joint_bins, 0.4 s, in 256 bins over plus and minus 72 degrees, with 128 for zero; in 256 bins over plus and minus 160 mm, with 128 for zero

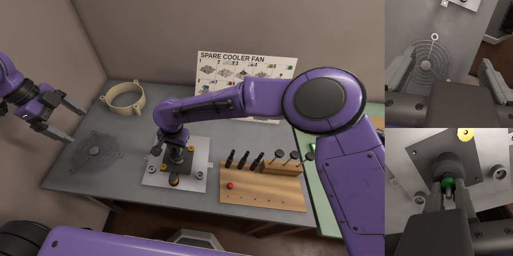R joints 115 -13 53 82 -35 -66 103, 426 113 110, 0 -1 -100, -17 -98 1, 20. L joints 149 103 51 116 -27 -127 -13, 382 396 273, 6 -37 -93, -99 -17 1, 94. Torso joints 775. Base. Head 8 54. Camera 123 10 681, 58 8 -81, 13 -99 0

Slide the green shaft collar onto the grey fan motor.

126 127 127 127 127 130 128 34 128 128 128 128 128 128 128 255 128 128 128 128 128 128
